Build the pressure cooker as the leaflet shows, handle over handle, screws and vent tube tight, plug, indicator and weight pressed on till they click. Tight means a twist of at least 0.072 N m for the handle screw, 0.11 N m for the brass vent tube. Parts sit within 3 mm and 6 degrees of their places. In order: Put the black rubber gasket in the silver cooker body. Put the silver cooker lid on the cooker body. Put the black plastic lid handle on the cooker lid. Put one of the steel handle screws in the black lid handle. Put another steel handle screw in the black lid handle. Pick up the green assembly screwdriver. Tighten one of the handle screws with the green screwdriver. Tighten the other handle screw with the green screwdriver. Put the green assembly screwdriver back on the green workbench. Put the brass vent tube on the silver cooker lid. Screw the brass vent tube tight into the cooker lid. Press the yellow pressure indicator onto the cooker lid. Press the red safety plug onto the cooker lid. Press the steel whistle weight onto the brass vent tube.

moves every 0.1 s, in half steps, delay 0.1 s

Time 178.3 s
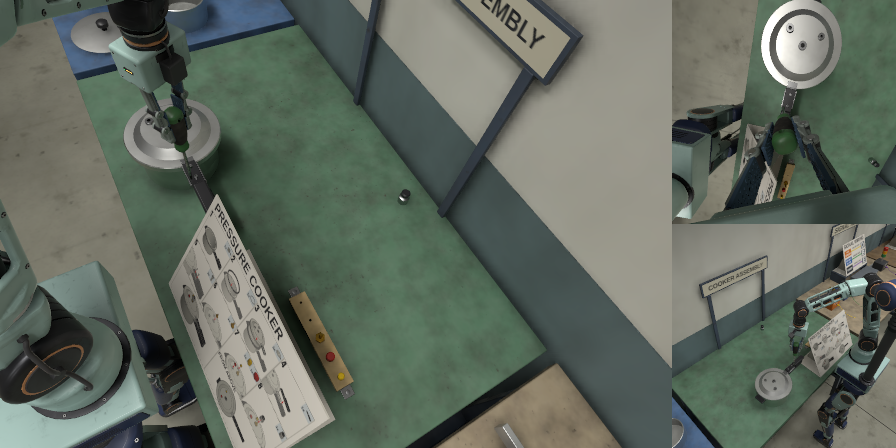C560 R444649384500600500552500585030e433551303

R497500497502398500500
R498506500500438500500
R500510502
R500508500500498500500
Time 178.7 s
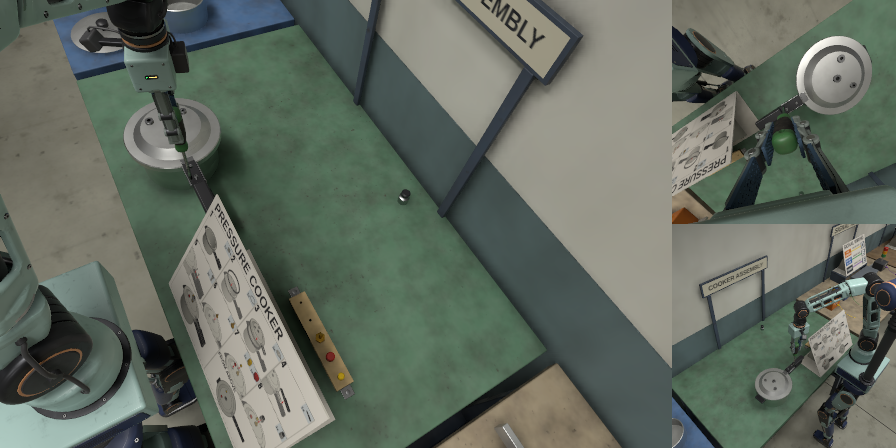C560 R444650384500600500476500597030e434551303

hold
hold
hold
hold
